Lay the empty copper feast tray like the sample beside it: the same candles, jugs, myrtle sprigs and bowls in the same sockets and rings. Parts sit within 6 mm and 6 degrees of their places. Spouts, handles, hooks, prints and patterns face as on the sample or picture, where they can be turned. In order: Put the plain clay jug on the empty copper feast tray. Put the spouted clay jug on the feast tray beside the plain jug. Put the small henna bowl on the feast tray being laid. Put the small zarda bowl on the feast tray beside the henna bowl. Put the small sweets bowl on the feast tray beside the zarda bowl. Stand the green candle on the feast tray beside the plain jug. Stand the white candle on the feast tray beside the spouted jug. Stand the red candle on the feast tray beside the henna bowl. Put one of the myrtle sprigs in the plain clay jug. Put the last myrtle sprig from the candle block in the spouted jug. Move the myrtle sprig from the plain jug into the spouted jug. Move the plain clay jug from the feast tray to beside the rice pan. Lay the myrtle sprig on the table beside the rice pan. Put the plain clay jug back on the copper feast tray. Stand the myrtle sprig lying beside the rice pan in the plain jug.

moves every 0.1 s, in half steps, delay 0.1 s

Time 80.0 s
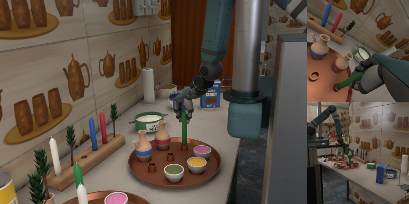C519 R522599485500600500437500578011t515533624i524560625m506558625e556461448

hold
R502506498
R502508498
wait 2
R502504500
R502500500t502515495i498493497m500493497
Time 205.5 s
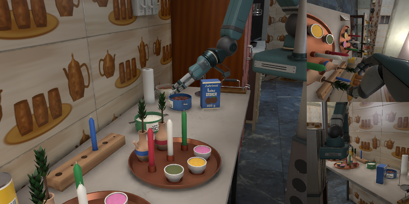C519 R519566485426564523463490408046t515516625i524577626m507577626e602453518

R561438510
R556442513500498500500
R541454512500498500500
R529470510
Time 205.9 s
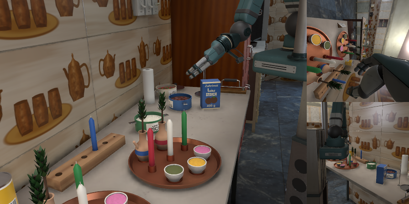C519 R532553487426564520466490407046t515516625i524577626m507577626e617443524

R513486505
hold
hold
hold
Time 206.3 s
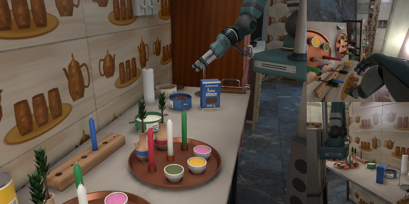C519 R535549488426564520466490406046t515516625i524577626m507577626e623440526

hold
R500498502
hold
hold
R500500500
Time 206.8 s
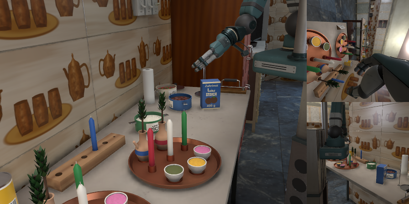C519 R535549488426564520466490406046t515516625i524577626m507577626e623440526

hold
hold
hold
hold
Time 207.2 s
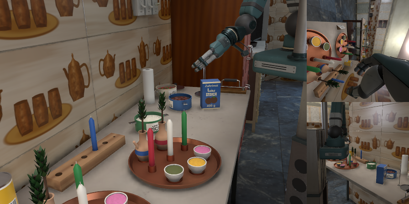C519 R535549488426564520466490406046t515516625i524577626m507577626e623440526

hold
hold
hold
hold
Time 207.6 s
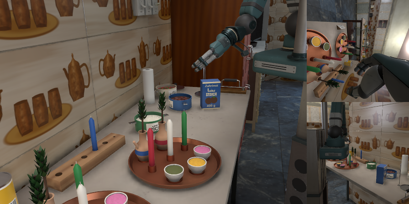C519 R535549488426564520466490406046t515516625i524577626m507577626e623440526

done
